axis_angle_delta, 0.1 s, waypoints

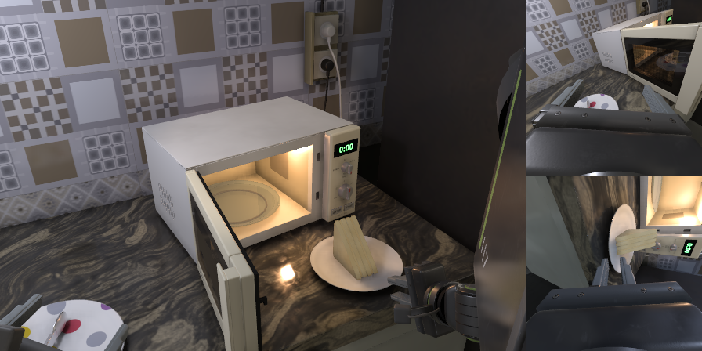R 210 -407 59, 57 -66 -50, 33 -38 87, 21. L 589 -35 208, 26 -95 -17, -93 -19 -32, 110. Camera 203 255 617, 34 -83 -45, -93 -36 -3

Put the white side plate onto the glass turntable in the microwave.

right position: 0.1 0.0 0.1; rotation: 0.04 -0.06 -1.00 0.8
left position: 0.0 -0.1 0.0; rotation: -0.42 -0.91 -0.01 0.1
